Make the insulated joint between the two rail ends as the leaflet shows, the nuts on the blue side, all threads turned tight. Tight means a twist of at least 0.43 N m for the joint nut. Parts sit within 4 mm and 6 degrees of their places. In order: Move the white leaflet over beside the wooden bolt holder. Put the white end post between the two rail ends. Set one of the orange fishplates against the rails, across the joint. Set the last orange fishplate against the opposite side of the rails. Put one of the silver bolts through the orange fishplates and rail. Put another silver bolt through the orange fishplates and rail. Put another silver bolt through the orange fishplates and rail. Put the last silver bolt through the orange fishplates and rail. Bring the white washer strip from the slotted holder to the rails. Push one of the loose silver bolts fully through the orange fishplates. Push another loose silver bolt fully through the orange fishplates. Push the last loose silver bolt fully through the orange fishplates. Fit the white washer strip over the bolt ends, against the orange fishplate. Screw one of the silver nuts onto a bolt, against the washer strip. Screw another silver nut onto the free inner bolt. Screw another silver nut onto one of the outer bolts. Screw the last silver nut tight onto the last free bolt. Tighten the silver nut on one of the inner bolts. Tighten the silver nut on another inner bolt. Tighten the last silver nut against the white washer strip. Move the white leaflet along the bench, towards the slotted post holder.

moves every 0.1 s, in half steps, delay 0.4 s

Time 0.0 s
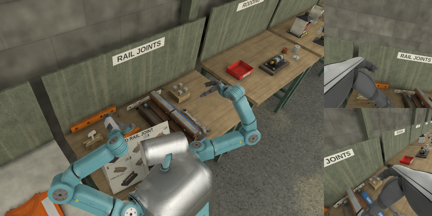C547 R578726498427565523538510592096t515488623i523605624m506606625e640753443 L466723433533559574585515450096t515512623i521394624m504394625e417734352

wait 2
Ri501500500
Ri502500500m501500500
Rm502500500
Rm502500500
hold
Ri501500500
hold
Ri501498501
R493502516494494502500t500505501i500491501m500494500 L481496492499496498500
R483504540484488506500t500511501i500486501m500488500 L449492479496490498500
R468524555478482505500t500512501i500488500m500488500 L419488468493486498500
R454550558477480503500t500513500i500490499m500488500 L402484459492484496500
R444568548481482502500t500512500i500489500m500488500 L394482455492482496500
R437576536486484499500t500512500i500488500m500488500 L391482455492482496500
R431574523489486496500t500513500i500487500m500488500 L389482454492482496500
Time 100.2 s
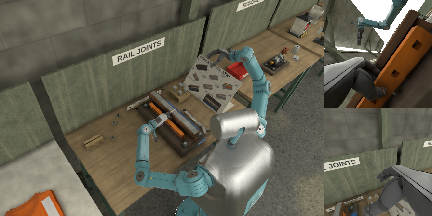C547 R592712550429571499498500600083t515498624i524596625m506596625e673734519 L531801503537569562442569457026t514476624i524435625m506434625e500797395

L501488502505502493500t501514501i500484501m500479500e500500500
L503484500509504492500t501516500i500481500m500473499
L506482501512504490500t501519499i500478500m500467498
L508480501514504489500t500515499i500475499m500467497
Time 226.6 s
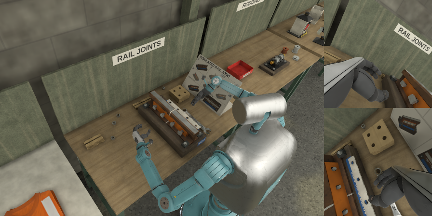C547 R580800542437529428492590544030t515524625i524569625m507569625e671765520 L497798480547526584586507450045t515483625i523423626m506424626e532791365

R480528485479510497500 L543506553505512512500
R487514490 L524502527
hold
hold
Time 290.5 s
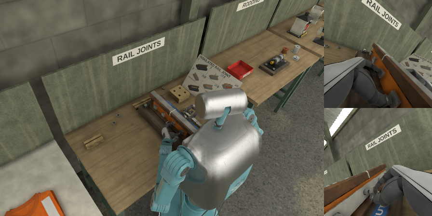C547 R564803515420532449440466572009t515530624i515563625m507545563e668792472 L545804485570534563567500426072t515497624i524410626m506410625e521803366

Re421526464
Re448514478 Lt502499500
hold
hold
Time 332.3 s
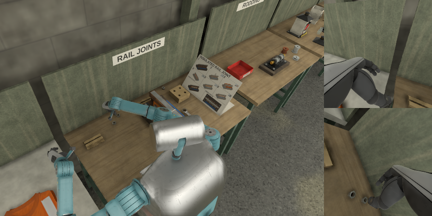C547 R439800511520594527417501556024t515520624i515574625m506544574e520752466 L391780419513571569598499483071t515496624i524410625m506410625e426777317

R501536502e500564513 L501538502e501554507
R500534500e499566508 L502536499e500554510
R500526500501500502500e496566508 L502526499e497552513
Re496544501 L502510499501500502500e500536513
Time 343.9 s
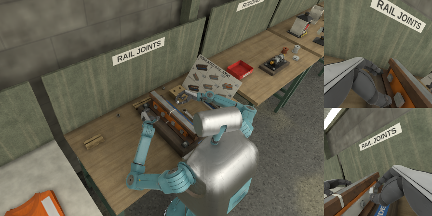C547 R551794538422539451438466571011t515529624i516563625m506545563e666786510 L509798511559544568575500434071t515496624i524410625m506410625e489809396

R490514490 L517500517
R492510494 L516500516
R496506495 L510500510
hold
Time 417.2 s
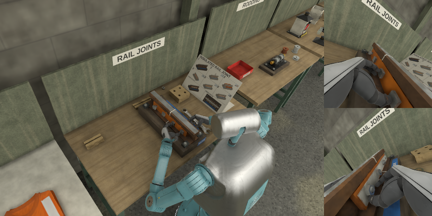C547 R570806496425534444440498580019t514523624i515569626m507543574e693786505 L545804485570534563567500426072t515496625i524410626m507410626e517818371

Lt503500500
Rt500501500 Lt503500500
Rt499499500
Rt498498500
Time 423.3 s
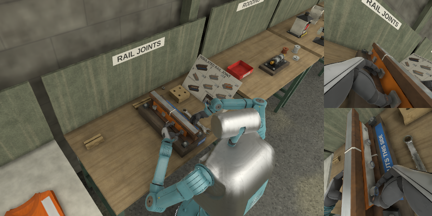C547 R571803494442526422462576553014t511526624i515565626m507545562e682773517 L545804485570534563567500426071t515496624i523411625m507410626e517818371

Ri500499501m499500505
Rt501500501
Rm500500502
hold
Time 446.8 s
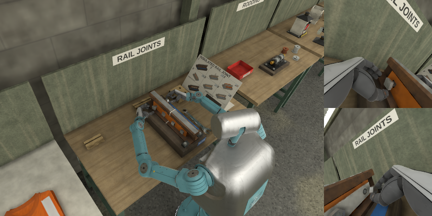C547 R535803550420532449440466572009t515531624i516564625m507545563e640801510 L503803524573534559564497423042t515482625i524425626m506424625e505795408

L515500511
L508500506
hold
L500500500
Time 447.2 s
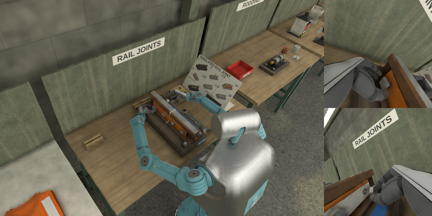C547 R535803551420532449440466572009t515531624i516564625m507545563e640801510 L506804528578532553561472426042t515482625i524425626m506424625e505788415

hold
Lt500494500i500506500m500505500
hold
Li500506500
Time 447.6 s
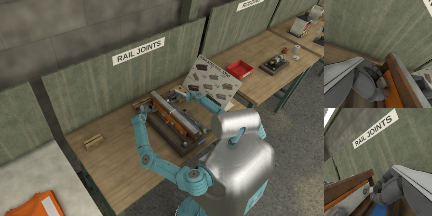C547 R535803551420532449440466572009t515531624i516564625m507545563e640801510 L508804529579532553561471426042t515482625i524425626m506424625e507788416

Lt500495500i500506500m500505500
Lt500496500i500506500m500505500
Lt500495500i500506500
Lt500495500i500506500m500505500
Lt500500499i500501499m500505500
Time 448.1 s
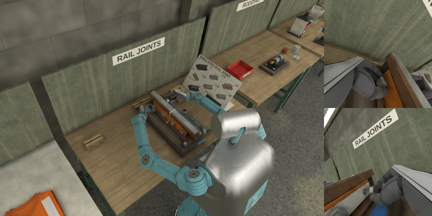C547 R535803551420532449440466572009t515531624i516564625m507545563e640801510 L508804529579532553561471426031t515476625i524431626m506429625e506788416

Lm500502500
Lt501490497i499506498m500502498
Lt501481496i499510498m500504498
Lt502476493i498512497m500508496
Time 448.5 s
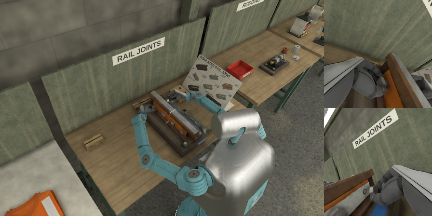C547 R535803551420532449440466572009t515531624i516564625m507545563e640801510 L508804529579532553561471426023t515473625i524436626m506434625e506788416

hold
Li498513496
hold
hold
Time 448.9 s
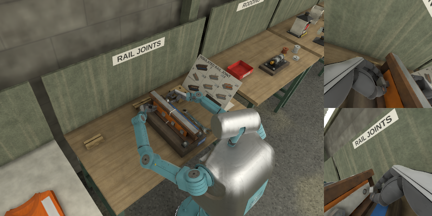C547 R535803550420532449440466572009t515531624i516564625m507545563e640801510 L508804529579532553561471426021t515472624i524436626m506435625e506788416

L500500500504500505500
L502500499510500510500
L500498497517500514500
L500498497521500516500
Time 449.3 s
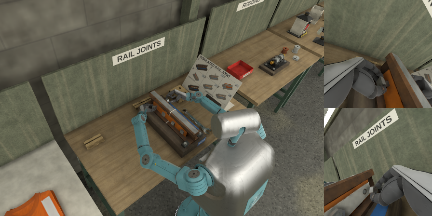C547 R535803551420532449440466572009t515531624i516564625m507545563e640801510 L508804529579532553561471426020t515471624i525437626m507435625e506788416

L502498499522500518500
L502498499521500516500
L503500500515500511500
L504498502508500506500
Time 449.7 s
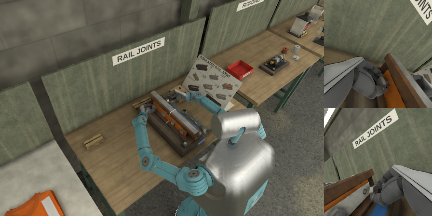C547 R535803551420532449440466572009t515531624i516564625m507545563e640801510 L508803529576534556563483424020t515471624i525437626m507435625e506790415

L507498505
L508500506
L509500508
L509500508e499494506
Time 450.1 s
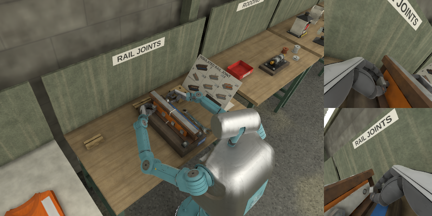C547 R535803551420532449440466572009t515531624i516564625m507545563e640801510 L508803529573533560564499423020t515471624i525437626m507435625e508795412

L507500505t504479494m499509497
L505500503
L501500502
hold
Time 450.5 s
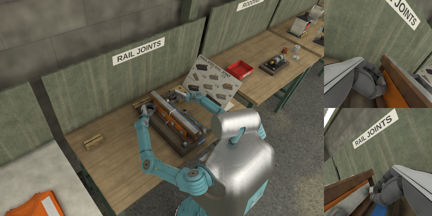C547 R535803550420532449440466572009t515531624i516564625m507545563e640801510 L510803531572534560564500423020t515472624i525437626m507435625e509795413

hold
hold
hold
hold
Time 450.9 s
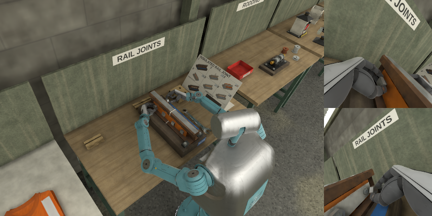C547 R535803550420532449440466572009t515531624i516564625m507545563e640801510 L510803531572533560564500423020t515472625i525437626m506436625e508794413

Rt503515496 Lt502482495i498509497m500506498
Lt501493498i499504499m500502499
Lt500501500i500499500m500499500
Lt500501500i500499500m500499500
Lt500501500i500498500m500498500
Lt500502500i500497500m500497500
Lt500504500i500493500m500495500
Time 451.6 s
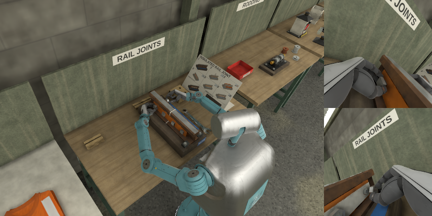C547 R535803550420532449440466572009t516530624i516564625m507545563e640801510 L510803531572533560564500423022t515473625i524437626m506436625e508794413

Lt500505500i500490500
Rt501516495 L500500500t500502500i500490500m500497500
hold
hold
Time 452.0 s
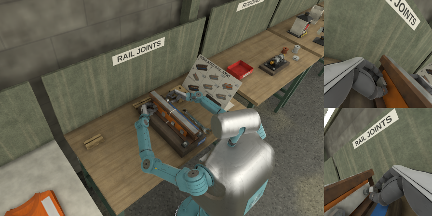C547 R535803550420532449440466572009t517530624i516564625m507545563e640801510 L510803531572533560564500423026t515476625i524435625m506433625e508794413

Li499498500
Li499500500m500499500
Li500501500
Li500503500
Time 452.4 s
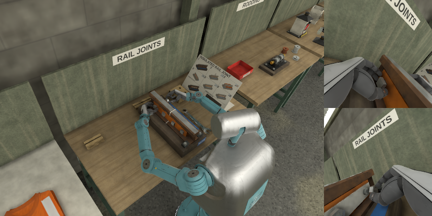C547 R535803551420532449440466572009t516531624i516564625m507545563e640801510 L510803531573533560564500423036t515479625i524426625m506429625e508794413

L499500498t500503499i501500500m500497500
L482500484t500508499i500494500m500491500
L463500468t500513500i500488500m500486500
L466500458500498500500t500516500i500485500m500484500
L483500457500496503500
L503502459500494503500
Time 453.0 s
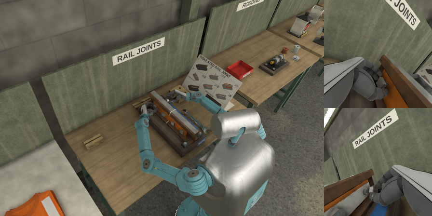C547 R535803551420532449440466572009t516531624i516564625m507545563e640801510 L510803530573534560564500423038t515479624i524426625m506427625e508794413

Rt500515495 L518504465
L526504471502498499500
L526502478
L525502493
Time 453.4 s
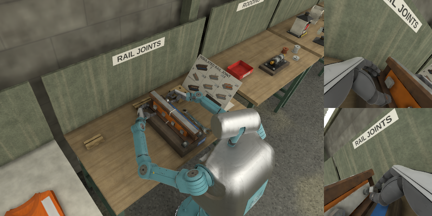C547 R535803551420532449440466572009t516531624i516564625m507545563e640801510 L504803522571535562566500425069t515495624i524411625m506411625e504796406

L521500506
L523500515
L521500516
L520500518
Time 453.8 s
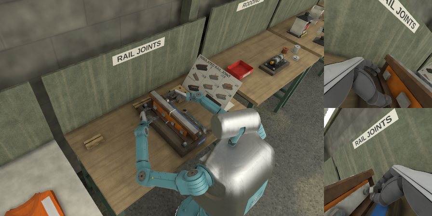C547 R535803550420532449440466572009t515531624i516564625m507545563e640801510 L509804517570534563567501426071t515497624i524410625m506410625e503800397

L518500516
L512500511
hold
hold
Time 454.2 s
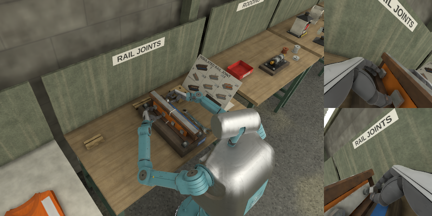C547 R535803550420532449440466572009t515531624i516564625m507545563e640801510 L514804519570534563567501426071t515497624i524410625m506410625e504800399

hold
L503500500t501499500
R499500498
R495500497502500499500
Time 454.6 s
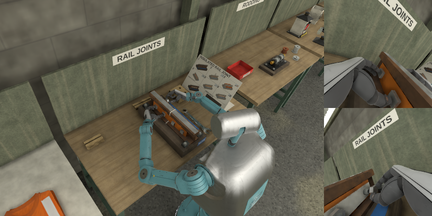C547 R535803550420533449440466572009t515531624i516564625m507545563e640801510 L515804521570534563567501426072t515497624i524410625m506410625e505801401

R492500494503500500500
R491500492503500500500 Lt501499501
R491502492504500499500
R491500492 Li500501500
R491500492
R491500492 L503502503500498500500
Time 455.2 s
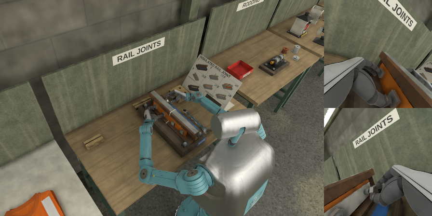C547 R534803550420533449440465572009t515531624i516564625m507545563e639801509 L515804521570534563567501426072t515497624i524410625m506410625e505801401

R492500494
R492500494
R491500495 Lt502499500
R492500494
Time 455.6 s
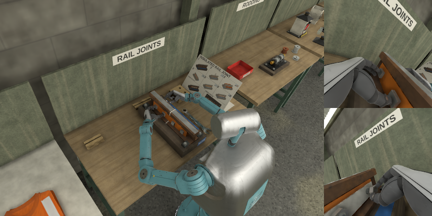C547 R532804548421535450440464571009t515531624i516564625m507545563e639801509 L515804521570534563567501425071t514496625i524410625m506410625e505801401

hold
L504500502
hold
hold
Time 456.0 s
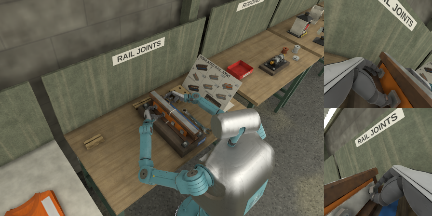C547 R530804547421535450439464571009t515531624i516564625m507545563e638801509 L515804521570534563567500426072t515497625i524410625m506410625e505801401

R497500500488500489500
R497500500475500479500
R498498501470500473500 Lt502498499
R498500501470500473500t503516496i502486496 Li500500501
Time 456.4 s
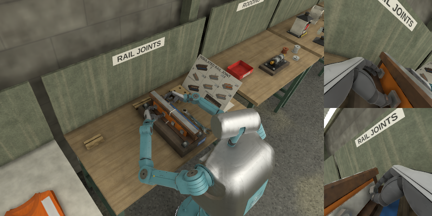C547 R530804546421535450440464571009t515531624i516564625m507545563e638801509 L515804521569534564567501426072t515497625i524410625m506410625e505801401

R498500501470500473500
R498500501468500474500 Lt502499500
R497500500468500474500
R498500501473500476500 Lt501500501
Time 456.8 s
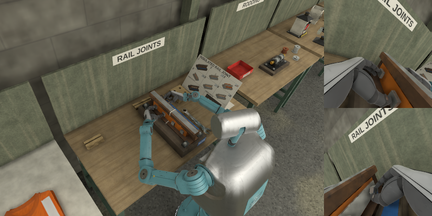C547 R530804546425536445436482575009t514531624i516564625m507545562e639796512 L515804521569534564567501426072t515497624i524410625m506410625e505801401

R500500503482500484500 Li501499499
R504500505 Lt500501500
Lt500501500
R504500505
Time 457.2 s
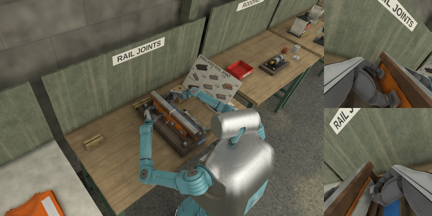C547 R530804546432536437436512576009t514531624i515564625m507545562e637789516 L515804521569534564568501426070t516495624i524410626m506410625e505801401

Lt500502500i499500500
hold
hold
R500500497520506518500t502508498i501492498e527520496
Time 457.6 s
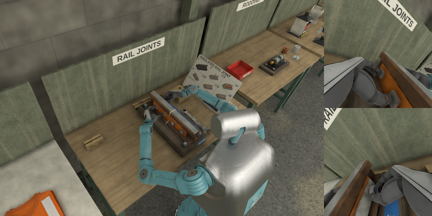C547 R530804547434536434437522574009t515531624i516565625m507545562e636786517 L515804521570534563567501426070t516495624i524410625m506410625e505801401

R498498494536512535500t499500500i500499500 Lt500503500
R501498494527510527500t500499500i500501500 L504502502
R499496496510504512500t500498500i500502500 Li501501500
R507484489t500498500i500502500
R516478479t500497500i500502500 Lt500501500
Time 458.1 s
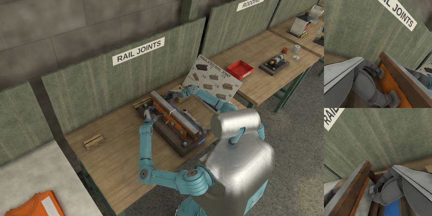C547 R530804547432536437437516576009t515531624i516565625m507545562e637788517 L515804521570534563567500426071t515496624i523409625m506410625e505801401

R516510484t500497500i500503500 Lt500501501
R503548497 Lt501501501
R482550520i500499499
R468522537
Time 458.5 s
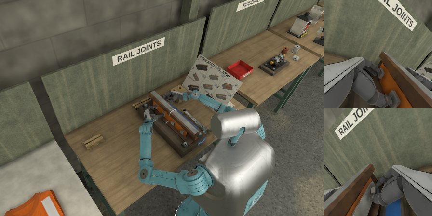C547 R530802545424534444440498580012t515529625i515568626m507545562e643793515 L515804521570534563567500426072t515497624i524410625m506410625e505801401

R474470532t500498500i500498500m500499503 Lt502499500
R494446508t501498500i500498500m500499506
R517452483500502500500e544480519
R533480465t507506499i500499500m500500504 Li499500500
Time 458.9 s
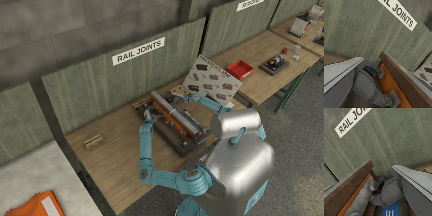C547 R530807545425534444440498580017t514526625i515572626m507545562e642795514 L515804521570534563567500426073t514498625i524410625m506410625e505801401

R527532467t503503499m500500503 Lt502499499
R508556491t500501500
R482550520m500500504 Lt503499499
R467522535i499494499 Lt503498500
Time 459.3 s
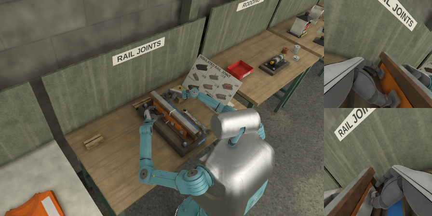C547 R528799547424534444440498580020t514521625i516569625m507544567e640791516 L515804521570534563567501426072t514498625i524410625m506410625e505801401

R474470529 Li501500500
R494446508i500499500
R517452483m500500501 Lt502497501
R532480466t505507499
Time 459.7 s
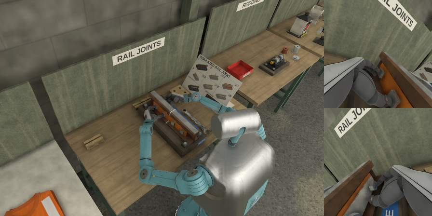C547 R530807545424534444440498580018t516524624i515571626m507543571e642795514 L515804521570534563567501426073t515498624i523410625m506410625e505801401

R526532468e544516497
R508554491t501501500
R484550518i499499500
R468524534t499499500i499495499
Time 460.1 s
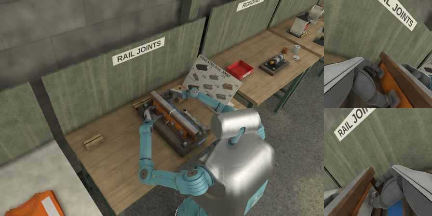C547 R528799547424535444440498580020t514522625i515569625m507543573e640791516 L515804521570534563567501426072t515497624i524410625m506410625e505801401

R473470530
R492446509
R517452483
R533482465t506507500
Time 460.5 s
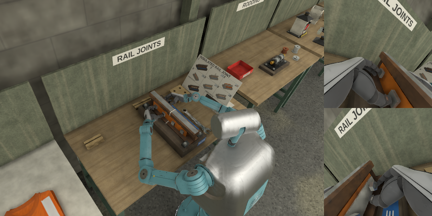C547 R530807545424535444440498580017t516525624i515571626m507543574e642795514 L515804521570534563567501426072t515497624i524410625m506410625e505801401

R529532469
R508554491t501501500m500500501
R481550518i500499500
R467522535i500494499
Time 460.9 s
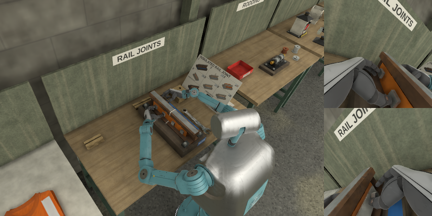C547 R528799547424534444440498580020t513521624i515569625m507543574e640791516 L515804521570534563567501426071t515497624i524410625m506410625e505801401

R474470529i500498500e461472509
R494446508e500466518
R517452483e541482518
R533476465t505507500e561496512 Lt502497500e496496501
